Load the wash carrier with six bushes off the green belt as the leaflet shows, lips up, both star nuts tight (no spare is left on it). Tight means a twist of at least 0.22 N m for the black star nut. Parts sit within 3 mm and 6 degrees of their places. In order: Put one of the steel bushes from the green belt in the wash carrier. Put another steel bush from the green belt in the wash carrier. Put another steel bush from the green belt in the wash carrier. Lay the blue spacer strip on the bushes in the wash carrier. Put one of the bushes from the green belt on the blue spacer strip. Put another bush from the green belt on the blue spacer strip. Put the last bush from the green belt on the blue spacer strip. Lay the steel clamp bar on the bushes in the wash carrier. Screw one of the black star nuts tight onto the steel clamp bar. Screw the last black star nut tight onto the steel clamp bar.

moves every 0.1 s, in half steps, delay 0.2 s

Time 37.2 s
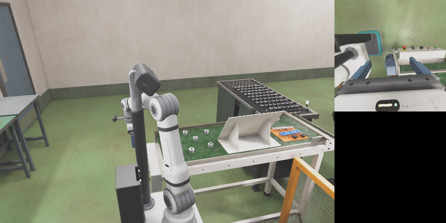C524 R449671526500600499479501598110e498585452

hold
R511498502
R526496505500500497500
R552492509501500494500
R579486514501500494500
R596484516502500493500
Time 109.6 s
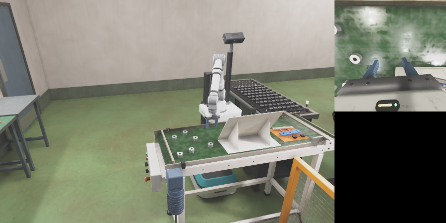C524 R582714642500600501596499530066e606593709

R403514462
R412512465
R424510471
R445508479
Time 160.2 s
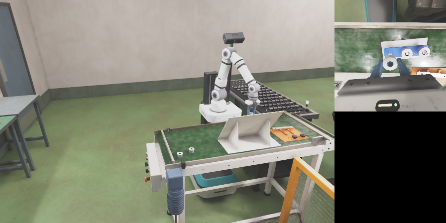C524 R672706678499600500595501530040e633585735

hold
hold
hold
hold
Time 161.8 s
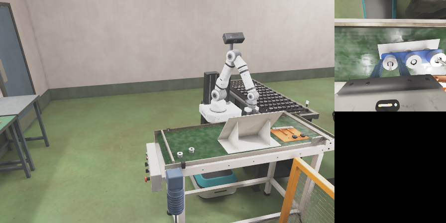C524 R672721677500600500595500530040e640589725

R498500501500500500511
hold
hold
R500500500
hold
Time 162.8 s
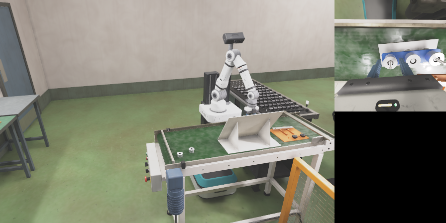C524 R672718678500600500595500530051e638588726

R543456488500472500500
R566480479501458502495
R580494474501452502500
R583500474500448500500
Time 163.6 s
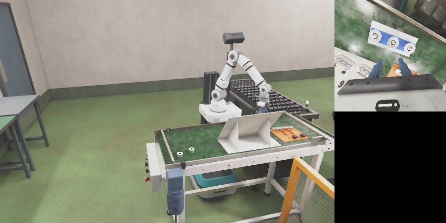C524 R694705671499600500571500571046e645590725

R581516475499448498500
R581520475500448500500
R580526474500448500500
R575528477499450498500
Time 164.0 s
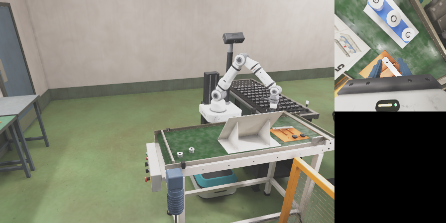C524 R713708665499600500538500593046e657596718

R566526479499456498500
R551520485499466498500
R535512490499478498500
R518506494502488499500
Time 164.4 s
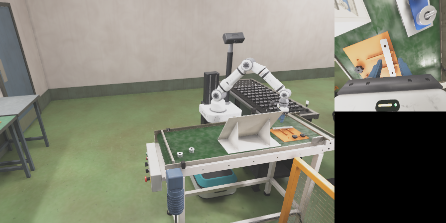C524 R727713660499600500505500600046e669606711

hold
hold
hold
hold
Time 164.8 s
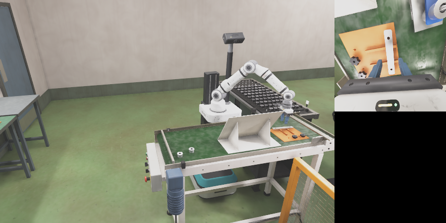C524 R734715658499600501490499599046e673609709

hold
R503512500497500500492
R508524501
R511532502
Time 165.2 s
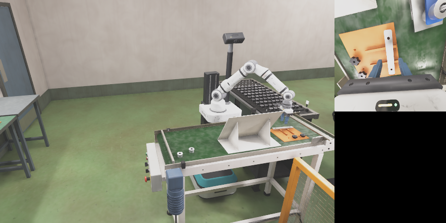C524 R734716658500600500490500599046e672609709

R510536500
R503534500
R500528500
R500522500
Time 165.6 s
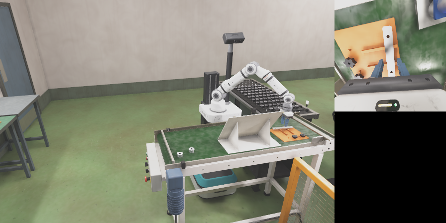C524 R736723658500600499490501599038e675612708

R500522500
R500516500
R500510500
hold
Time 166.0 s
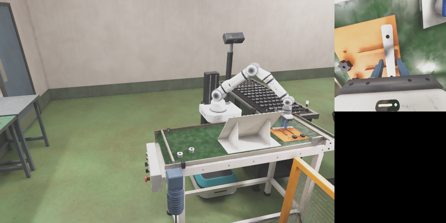C524 R736728658500600499490501599038e677614706

hold
hold
R500500500500500500475
hold
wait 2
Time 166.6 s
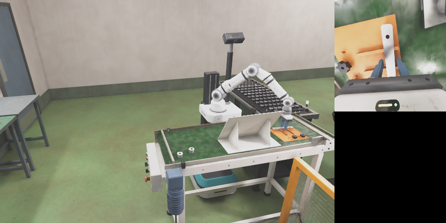C524 R736729658500600499490501599038e678615706

hold
hold
R498488501
R498472501
R497450502
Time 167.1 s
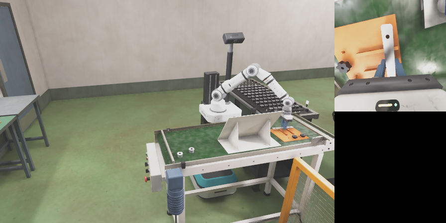C524 R736729658500600499490501599025e678615706

R492432506
R477422512500496500500
R455420523500492500500
R433432534500490500500
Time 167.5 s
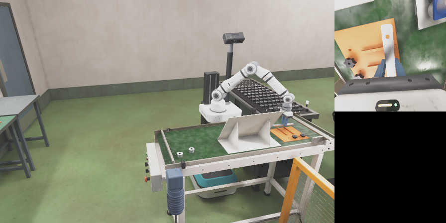C524 R735720659500600499490501599025e674610709

R419454542501490502500
R412476545501490502500
R407488549501488502500
R404492551501488502500
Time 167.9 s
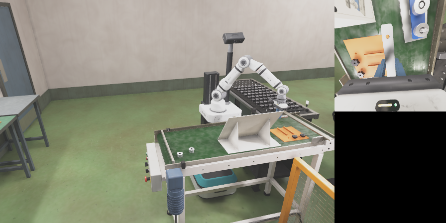C524 R722706666500600499483501599025e661598717

R402494552501490502500
R408498548501490502500
R418502540501490502500
R443508530
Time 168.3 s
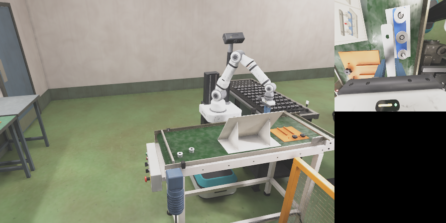C524 R701704676500600500475500597025e647589728

R473516515498498501500
R494514502
R500506500
R500500500
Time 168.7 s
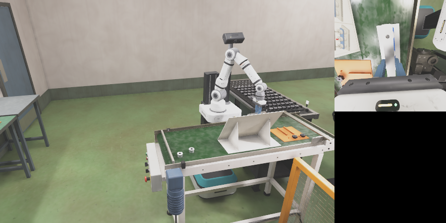C524 R689706683500600500470500595025e639586733

hold
hold
hold
hold
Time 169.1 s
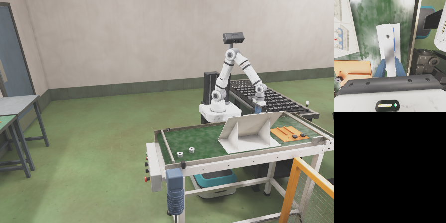C524 R689707683499600499470500595025e640587733

hold
R500502500
R500508500503500500500
R500510500
R500508500
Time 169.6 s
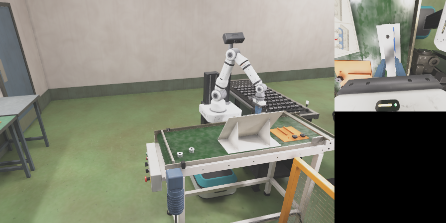C524 R689708683499600499470500595025e640587732

R500506500
R500504500
R500506500
R498508501
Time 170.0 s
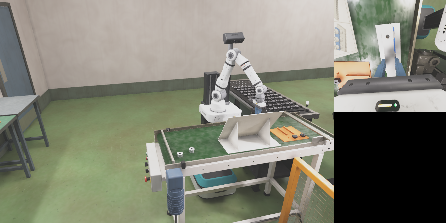C524 R689710683499600501470499595025e641587731

R498508501
R500508500
R502508499
R500506500
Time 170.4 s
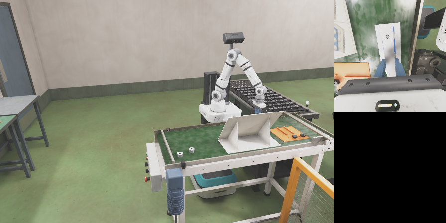C524 R689712683499600501470499595025e642588730

R498506501
R498508501
R500508500
R502508499
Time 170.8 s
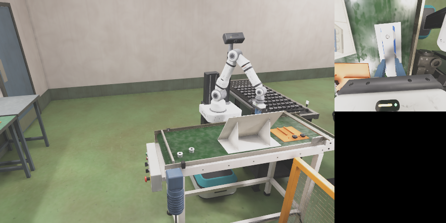C524 R689714683499600501470499595025e643588729

R500506500
hold
hold
R498500501500500500514
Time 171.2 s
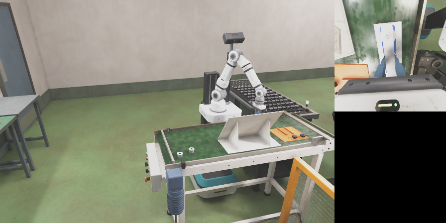C524 R689716683499600501470499595025e645589728

hold
hold
hold
hold
